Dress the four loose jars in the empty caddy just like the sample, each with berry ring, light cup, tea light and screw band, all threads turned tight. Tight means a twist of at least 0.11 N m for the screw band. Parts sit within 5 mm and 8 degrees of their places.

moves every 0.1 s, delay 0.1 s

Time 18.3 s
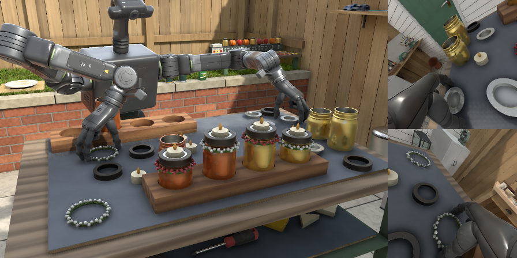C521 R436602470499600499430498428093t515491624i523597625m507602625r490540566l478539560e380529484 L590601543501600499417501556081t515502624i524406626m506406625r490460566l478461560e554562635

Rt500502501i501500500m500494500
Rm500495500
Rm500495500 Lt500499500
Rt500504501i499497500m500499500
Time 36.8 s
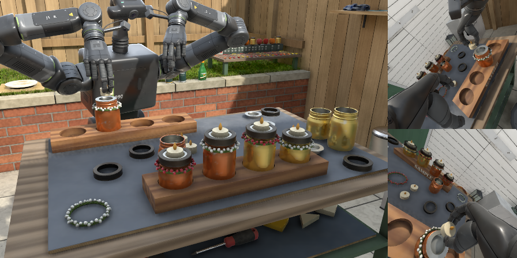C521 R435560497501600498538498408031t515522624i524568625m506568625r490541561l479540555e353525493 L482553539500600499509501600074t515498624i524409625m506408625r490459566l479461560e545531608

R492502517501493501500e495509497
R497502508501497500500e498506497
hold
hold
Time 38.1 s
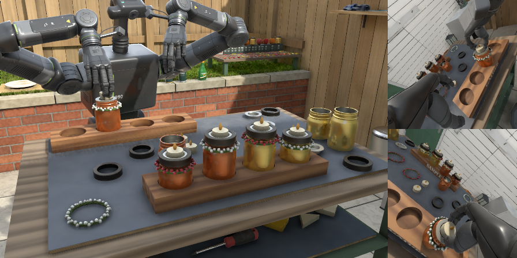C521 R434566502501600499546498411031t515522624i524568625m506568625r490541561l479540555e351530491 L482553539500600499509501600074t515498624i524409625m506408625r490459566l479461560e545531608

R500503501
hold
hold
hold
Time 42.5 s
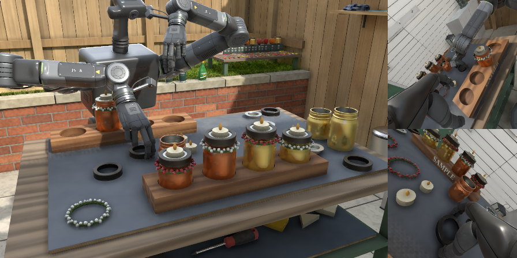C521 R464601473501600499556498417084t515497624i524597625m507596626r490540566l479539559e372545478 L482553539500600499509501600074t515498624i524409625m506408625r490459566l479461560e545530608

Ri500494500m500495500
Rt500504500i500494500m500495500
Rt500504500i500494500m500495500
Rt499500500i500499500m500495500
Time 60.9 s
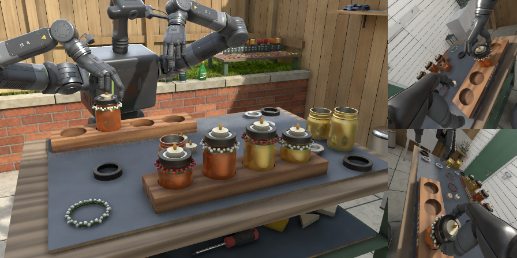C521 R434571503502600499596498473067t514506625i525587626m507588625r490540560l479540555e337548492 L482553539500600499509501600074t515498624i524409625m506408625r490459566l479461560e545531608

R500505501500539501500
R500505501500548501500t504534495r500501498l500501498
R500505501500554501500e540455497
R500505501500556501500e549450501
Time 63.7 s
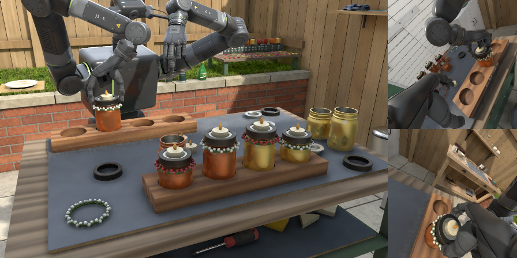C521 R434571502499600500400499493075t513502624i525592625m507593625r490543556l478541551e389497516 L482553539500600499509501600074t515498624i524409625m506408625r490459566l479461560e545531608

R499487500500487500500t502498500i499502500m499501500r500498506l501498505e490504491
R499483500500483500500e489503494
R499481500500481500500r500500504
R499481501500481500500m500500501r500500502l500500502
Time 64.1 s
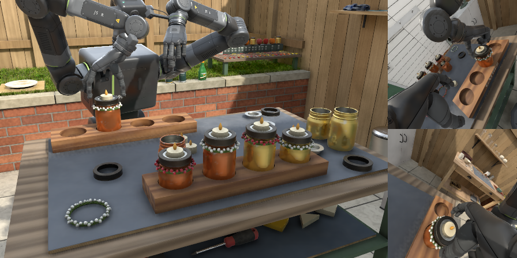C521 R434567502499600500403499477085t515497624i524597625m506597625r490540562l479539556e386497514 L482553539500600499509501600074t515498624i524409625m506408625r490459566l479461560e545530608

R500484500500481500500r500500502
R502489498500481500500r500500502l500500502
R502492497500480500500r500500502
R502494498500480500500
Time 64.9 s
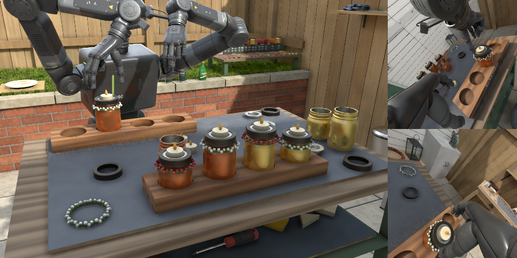C521 R436558501499600499430498429084t515497624i524597625m506597626r490540566l478539559e377499513 L482553539500600499509501600074t515498624i524409625m506408625r490459566l479461560e545531608

R502495498500480500500
R502495498500480500500e489514483
R502495498500480500500e488516481
R501496497500480500500
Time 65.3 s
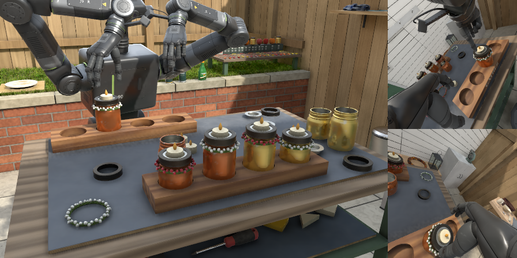C521 R437556500499600498453498412084t515497624i524597625m506597626r490540566l478539559e372502509 L482553539500600499509501600074t515498624i524409625m506408625r490459566l479461560e545531608

R501496498500480499500
R501496499500480499500
R502495499500480500500
R502496499500481500500e490516486
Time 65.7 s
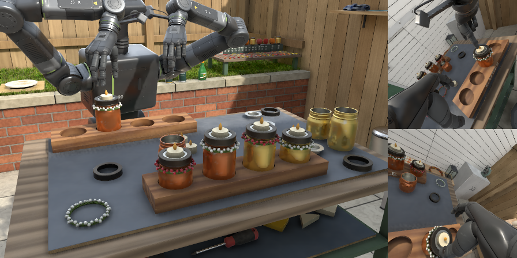C521 R437555498500600499481499402084t515497624i524597625m506597626r490540566l478539559e366507504 L482553539500600499509501600074t515498624i524409625m506408625r490459566l479461560e545531608

R502497499500485500500e493516486
R501498499500489500500
R500498500
hold
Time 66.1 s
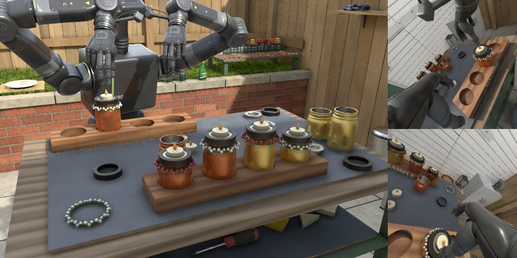C521 R438554498500600499503499400084t515497624i524597625m506597626r490540566l478539559e363513499 L482553539500600499509501600074t515498624i524409625m506408625r490459566l479461560e545531608

hold
hold
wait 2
B501503500
B506512500
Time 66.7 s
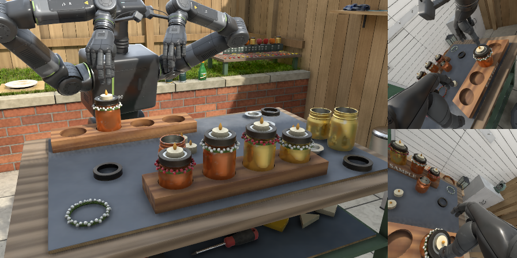C521 R438554498500600499504499400084t515497624i524597625m506597626r490540566l478539559e362513499 L482553539500600499509501600074t515498624i524409625m506408625r490459566l479461560e545531608

B512526500
B518539501
B522550501
B524554501
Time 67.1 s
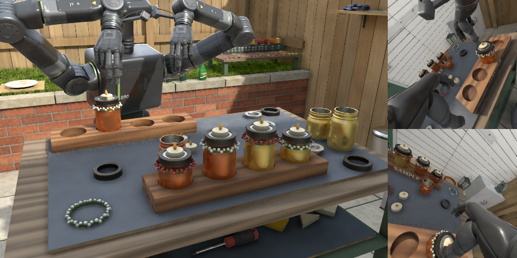C521 R447554500500600499504499400084t515497624i524597625m506597626r490540566l478539559e373513501 L491553541501600499509501600074t515498624i524409625m506408625r490459566l479461560e555531611

B523552501
B521547501
B517537500
B511524500
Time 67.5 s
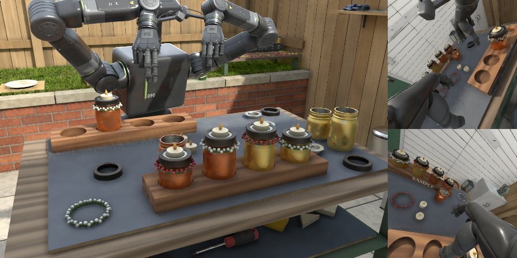C521 R473554505499600499505499400084t515497624i524597625m506597626r490540566l478539559e396513506 L517553547500600499508501600074t515498624i524409625m506408625r490459566l479461560e578531616

hold
hold
hold
hold
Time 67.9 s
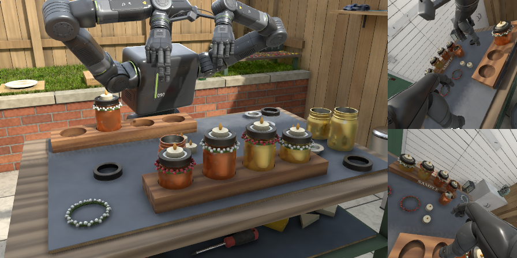C521 R479553507500600499505499400084t515497624i524597625m506597626r490540566l478539559e402513508 L523553548500600499508501600074t515498624i524409625m506408625r490459566l479461560e584530617

hold
hold
hold
hold
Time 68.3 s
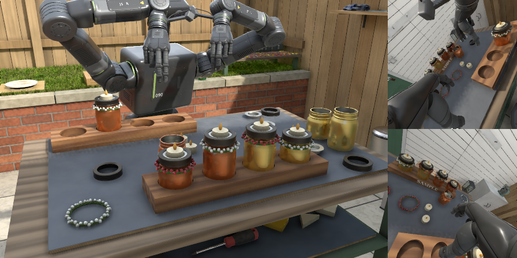C521 R479554506500600499505499400084t515497624i524597625m506597626r490540566l478539559e402513508 L522553548500600499508501600074t515498624i524409625m506408625r490459566l479461560e584531617

hold
hold
R499499500t500499500 L501499500
R498501495t500494500i499506500m500506500 L505500498500498500500t500506500i500494500m500494500
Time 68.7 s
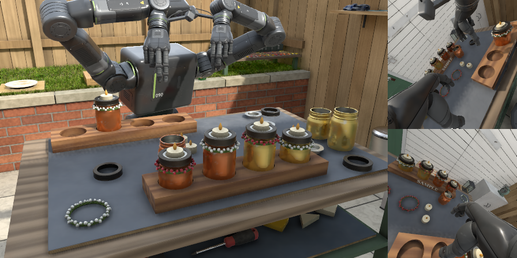C521 R478554506500600499505499400084t515497624i524597625m506597626r490540566l478539559e402513508 L522553548500600499508501600074t515498624i524409625m506408625r490459566l479461560e585531617

R496504488t500491499m500510500 L511502496500495500500t500510500i500490500m500489500
R492509476 L521505490500490500500t500509500
R488512465i500504499 L531507485500486500500i500496500
R485515456 L538508481500483500500i500498500
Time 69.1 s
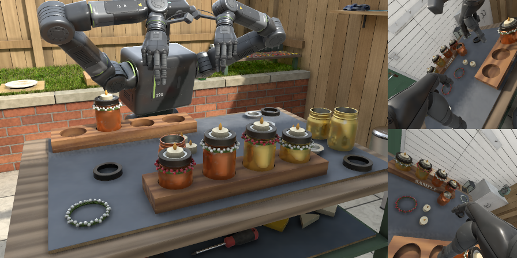C521 R477555501500600499505499400096t515489623i523603625m506606626r490540566l478539559e400516506 L527554546500600499501501600093t515508624i524399625m506399625r490459566l479461560e585532618

R484516451t500499500e479526490 L541509480500482500500i500499500
R484517450e480526492 L541509480500482499500
R484517450e482525493 L542509481499481499500
R484518450e485524494 L542509481499481499500
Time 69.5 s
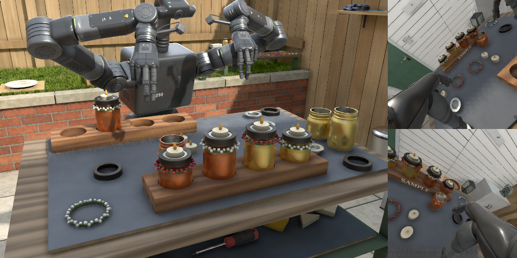C521 R471562481500600499505499400096t515488623i524606624m506607626r490540566l478539559e392527501 L543558537500600499477501597096t515508624i524397625m506398625r490459566l479461560e587535619

R484517450e487522495 L542509481499482500500
R484517450e490519496 L543510480500482500500
R484517450 L543509479500481499500
R484517450 L542509480500481499500e498502487
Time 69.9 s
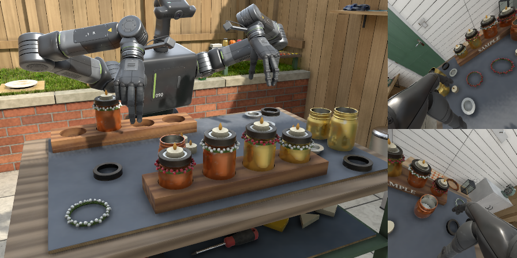C521 R465570460500600499505499400096t515488623i524606624m506607626r490540566l478539559e386536499 L561562529500600499452501588096t515508624i524397625m506398625r490459566l479461560e587537617

R484517450 L541509481499482499500e497501486
R485516450 L542509481499482499500e496500485
R485516451 L542509480500482499500
R485517451 L542509480500481500500
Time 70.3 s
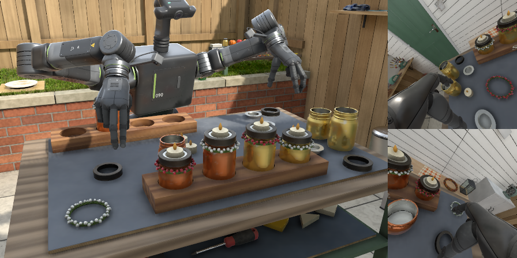C521 R458578439500600499505499400096t515488623i524606624m506607626r490540566l478539559e385542497 L579567520501600499430501572096t515508624i524397625m506398625r490459566l479461560e586538611

R486516450e512504492 L541509481499482500500
R486516450 L539508482499483499500
R486515451 L536507484499484499500
R487515454 L527507488500488500500
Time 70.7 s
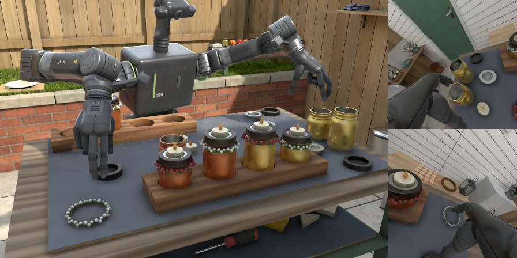C521 R451586417500600499505499400096t515488623i524606624m506607626r490540566l478539559e389545494 L596571511501600499414501552096t515508624i524397625m506398625r490459566l479461560e584539602

R489512459 L517503493500492500500
R493508471 L508500498
R496504483 L502499501499499499500
R500499494
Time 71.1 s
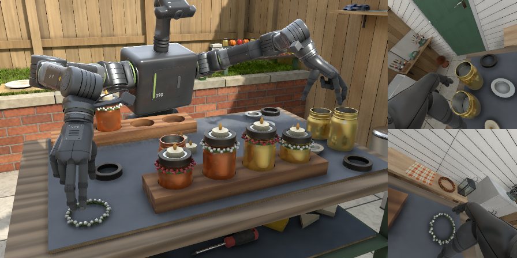C521 R446592400499600500505500400096t515488623i524606624m506607626r490540566l478539559e398548489 L604573507501600500408501540096t515508624i524397625m506398625r490459566l479461560e582540596

hold
hold
R501498501
hold
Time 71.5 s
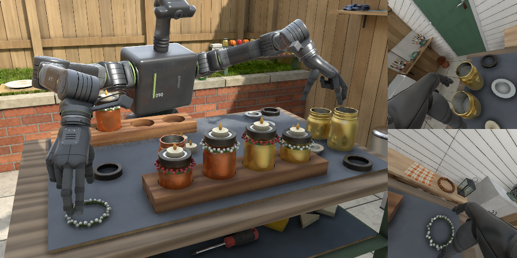C521 R446593398500600499505499400096t515488623i524606624m506607626r490540566l478539559e399549489 L604573507502600499408502540096t515508624i524397625m506398625r490459566l479461560e582541596

hold
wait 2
L501498502
R500498502
L501499502
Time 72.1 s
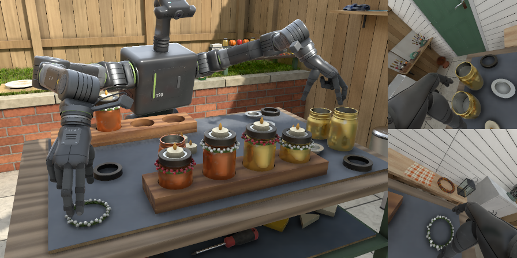C521 R446593398500600499505499400096t515488623i524606624m506607626r490540566l478539559e399549489 L604573507502600499408502540096t515508624i524397625m506398625r490459566l479461560e582541596

hold
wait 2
Lt500501500i499499500m500499500r500500503l500501501
Lt500502499i498498499m499498500r499499525l502503513
Lt500503499i497497499m498497500r496474550l499491537
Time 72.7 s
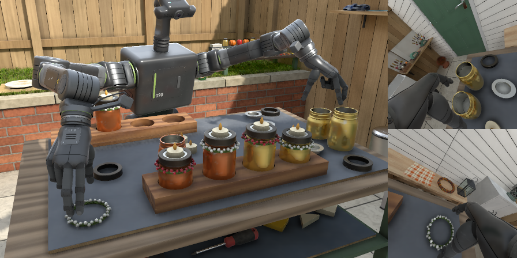C521 R446592398500600499505499400096t515488623i524606624m506607626r490540566l478539559e399549489 L605573507502600499408502540096t515509624i523397625m506397625r490460569l479462561e582541596

Lm498497500r497441549l493458546
Lt500502500r498437527l491438529
Lr501464505l494451507
Lr501485498l499473493
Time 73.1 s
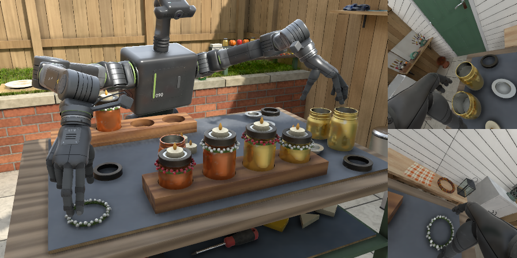C521 R446592398500600499505499400096t515488623i524606624m506607626r490540566l478539559e399549489 L605573507502600499408502540096t515512623i521395624m504394625r487402623l472413609e582541596

Lr500494499l501489495
R501500502 L500502502t500496501i500501500r500499500l501496498
R502504501 L500508502t500492502i500503501m500502500r500502500
R502509501 L500516502t500497501m500504500
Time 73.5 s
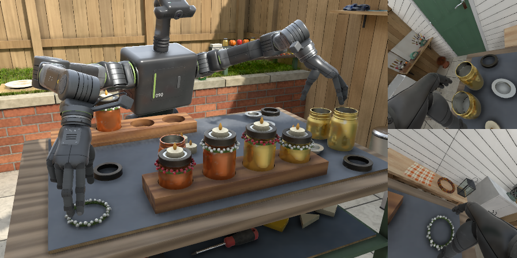C521 R446593398500600499505499400096t515488623i524606624m506607626r490540566l478539559e399549489 L604574507502600499408502540096t515510623i521396625m504394625r488395622l472397603e582541597

R503513501e503503498 L500524501m500503500
R502515501e503503498 L500529501t500502500
R501514501 L499530502t500501500e504510500
R500511501 L500525502
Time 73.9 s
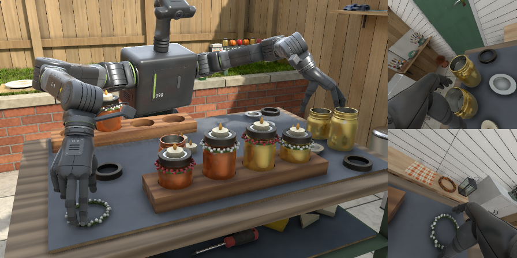C521 R447599398500600499505499400096t515488623i524606624m506607626r490540566l478539559e400550488 L604584507502600499408502540096t515509624i521397625m504397625r488397622l472398604e584545597

R500508502 L500516502
R500504502 L500510502
hold
R500500501 L500501501
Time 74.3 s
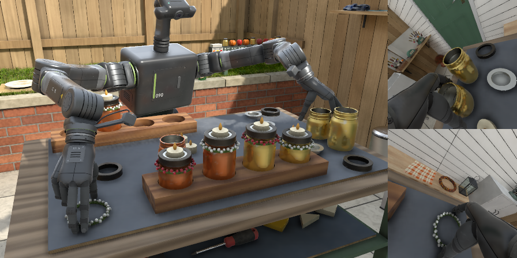C521 R447602398500600498505498400096t515488623i524606624m506607626r490540566l478539559e399551488 L604591508502600499408502540096t515509624i521397625m504397625r488397622l472398604e585548598

hold
L500499501
Rm500500499 Lt500495500i500505500m500505500r500505500l500503501
hold
Lt500496500i500504500m500505500r500505500l500501501
Lt500496500i500504500m500505500r500505500
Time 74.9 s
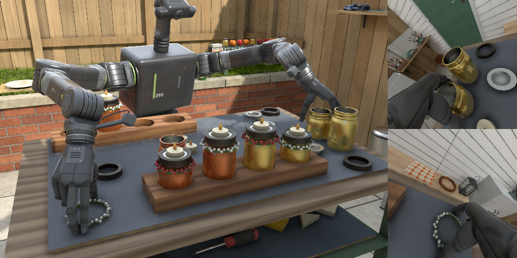C521 R447602398500600498505498400096t515488623i524606624m506606625r490540566l478539559e400551488 L604591508502600499408502540088t515504625i521402626m504401625r488401622l472401605e585548598

Rm500500501 Lt500495500i500505500m500505500r500505500l500504502
Rt501500500 Lt500495500m500505500r500505500l500501501
Lt500495500i500504500m500505500r500505500l500501501
Lt500495500i501500500m500505500r500505500l500501500
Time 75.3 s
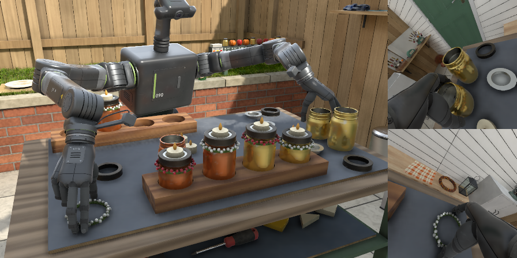C521 R447602398500600498505498400096t515488623i524606624m506607625r490540566l478539559e400551488 L604591508502600499408502540077t515499624i521407625m504407625r488407622l472403606e585548598

Lt500495500i500499500m500505500r500505500l500503501
Lt500494500i500503500m500501500l500506502
Lt500482500i500510501m500504500l500505502
Lt501470497i500517500m500508499
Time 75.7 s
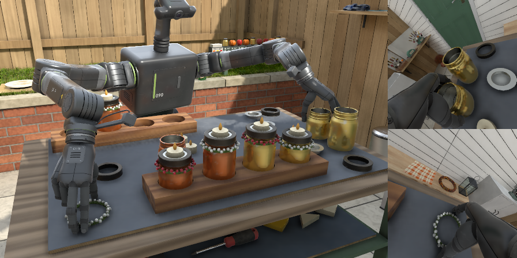C521 R447602398500600498505498400096t516487623i524606624m506606625r490540566l478539559e400551488 L604591508502600499408502540073t515497624i521407625m504409625r488413622l473409608e585548598

L500496501t502467496i499517500m500510499
L500490501t502468496i499519500m500512499r500502500l500501500
L498478501
L495466502500501500500
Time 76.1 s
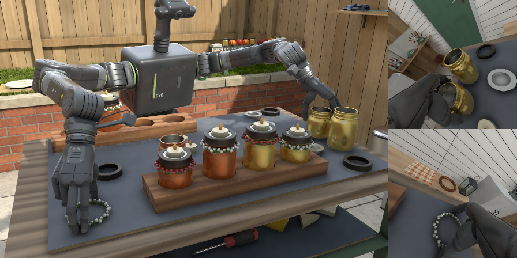C521 R447602398500600498505498400096t516487623i524606624m506606625r490540566l478539559e400551488 L604589508502600500408502540070t515494625i521408626m504409625r488414622l473413610e585548598

L485458503500504500500
L472456505500509500500
L459464507500513500500e496482506
L450475508500515500500e497484508
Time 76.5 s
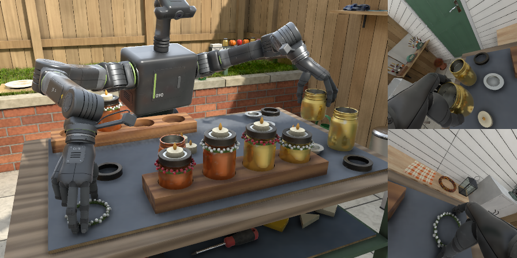C521 R447602398500600498505498400096t516487623i524606624m506606625r490540566l478539559e399551488 L596573509502600499412502548070t515494625i521408626m504409625r488415622l473413610e583541598

L445487508500516500500
Rt499500500 L443495509500517500500
L441499509500518501500
Rm499500500 L441502509500518501500
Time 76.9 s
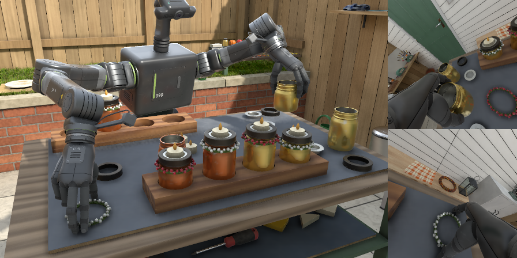C521 R447602398500600498505498400096t515488623i524606624m506606625r490540566l478539559e400552488 L573568512502600499426503567070t515494625i521408626m504409625r488415622l473413610e583537602

L441504509500517501500e497497496
L442505509500517501500e495495494
L441504509500518500500
Rm500500501 L442505509501518500500
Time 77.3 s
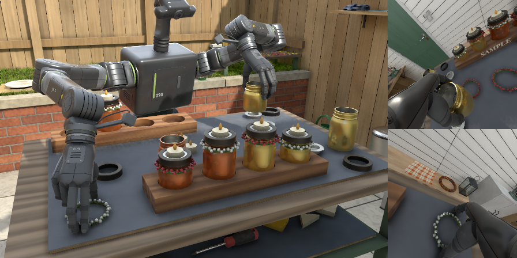C521 R447602398500600498505498400096t515487623i524606624m506606625r490540566l478539559e400551488 L549570515501600498444502583070t515494625i521408626m504409625r488415622l473413610e581535601

L442504508501517501500
L443504508500517501500
L441504509500518501500e486495481
L443504509500517500500
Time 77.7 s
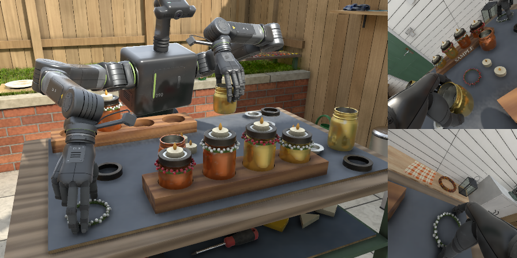C521 R447602398500600498505498400096t515487623i524606624m506606626r490540566l478539559e400551488 L525573518501600499467502594070t515494625i521408626m504409625r488415622l473413610e578535594

L442503509500517500500
L442504509500518501500
Rm500500499 L444504509500517501500
L447503508500516501500
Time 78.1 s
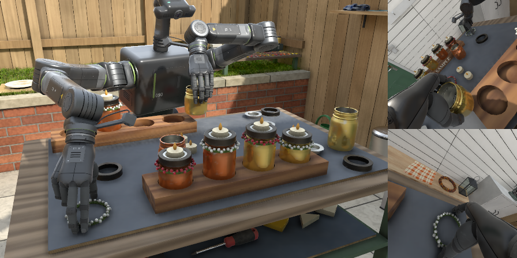C521 R447602398500600498505498400096t515487623i524606624m506606626r490540566l478539559e400551488 L501575521501600499492501600070t515494625i521408626m504409625r488415622l473413610e570533585

L457502507500513500500e479497481
R500499502 L471501505500509500500e484496488
L485500503
Rt501501500m500500501 L495499502500502501500
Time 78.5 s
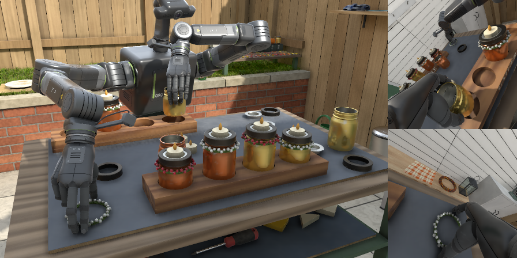C521 R447602398500600498505498400096t515487623i524606624m506607625r490540566l478539559e400551488 L485576523501600499508501600070t515494625i521408626m504409625r488415622l473413610e562531577

Lt500468496m501512499
hold
hold
L501503500504499501500
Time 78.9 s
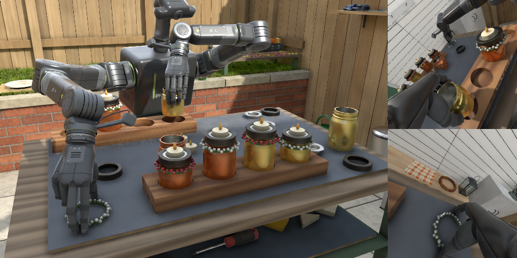C521 R447602398500600498505498400096t516488623i524606624m506607625r490540566l478539559e400551488 L484576523500600499509501600070t514494625i521408626m504409625r488415622l473413610e561531576

L501507498508499501500
L501509497509500500500
L500509498508500499500t503468496
L501508499
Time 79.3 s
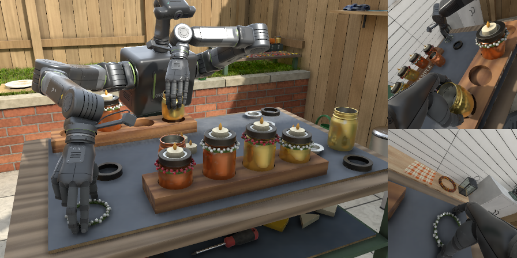C521 R447602398500600498505498400096t516488623i524606624m506606625r490540566l478539559e400551488 L485580522499600509508491599070t514494625i521408626m504409625r488415622l473413610e561533574

L500506500
Rt499500500 L500503500
L500502499
L500501499
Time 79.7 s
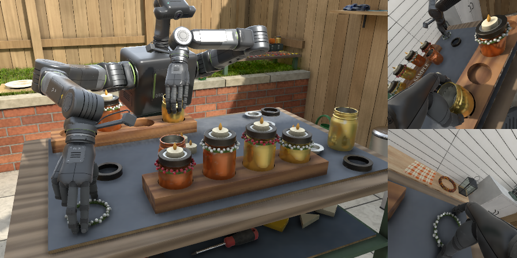C521 R447602398500600498505498400096t515488623i524606624m506607625r490540566l478539559e400551488 L485582522500599512508488599070t515494625i521408626m504409625r488415622l473413610e560535573

L501501501498500500500
L501502503496500500500
L501503504494500501500
Rm499499500 L500505505493500501500
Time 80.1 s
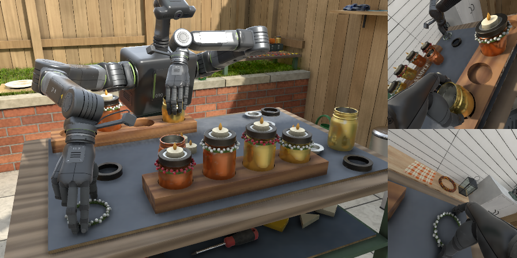C521 R447602398500600498505498400096t515488623i524606624m506607625r490540566l478539559e400551488 L485584522500600509508491599070t515494625i521408626m504409625r488415622l473413610e560536573

L500506506493500501500
L501507505
L500506504498500500500
Rm500499500 L500504502499500500500
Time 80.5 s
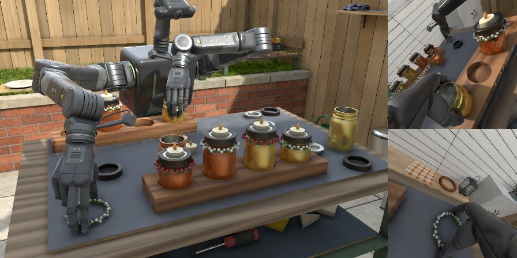C521 R447602398500600498505498400096t515488623i524606624m506606625r490540566l478539559e400551488 L485587523499600501508499600070t515494625i521408626m504409625r488415622l473413610e563537574

L500502502
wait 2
Rm500499501
hold
Rt500506502i500497501m500496501 L500500501t501476498i499515500m501509499
R500498502t500508502i500495501m500495500 L500501501t500492500i499505500m500503500
